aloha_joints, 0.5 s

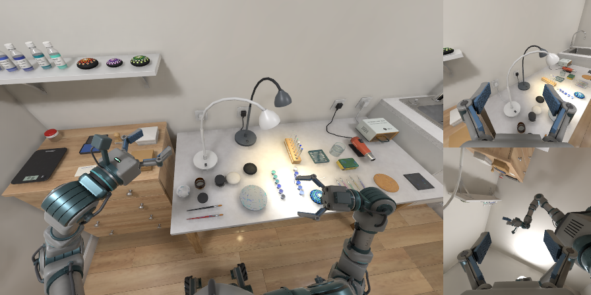R joints 7 34 49 131 -51 90 -52, 300 -297 356, 32 94 -7, -88 27 -40, 95. L joints 67 36 -19 135 -123 74 24, 471 97 510, 74 -67 -8, -67 -73 -13, 95. Torso joints 296. Camera 114 -17 848, 65 -13 -75, -20 -98 0
[1.177, 0.627, -0.329, 2.352, -2.141, 1.283, 0.411, 0.99, 0.117, 0.601, 0.856, 2.290, -0.897, 1.571, -0.903, 0.99, 0.296]

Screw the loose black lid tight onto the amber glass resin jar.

[1.022, 0.691, -0.361, 2.365, -1.832, 1.116, -0.088, 0.75, 0.123, 0.623, 0.832, 2.308, -0.931, 1.563, -0.899, 0.75, 0.296]
